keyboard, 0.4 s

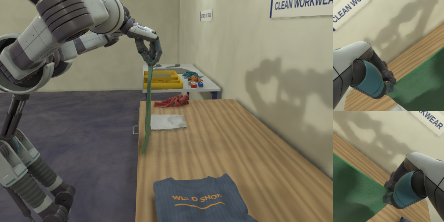R -67 158 1289, 20 98 2, 96 -20 21, 0, tips 21 49 154, 31 64 155, 6 63 153. L -86 144 1535, 20 98 1, -98 20 6, 0, tips 20 -49 153, 32 -61 155, 6 -63 155. Base. Camera 1417, 0 29 96, 100 0 0

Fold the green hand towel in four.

R> d34 f25 w2 j1 L> d33 f27 w2 j1
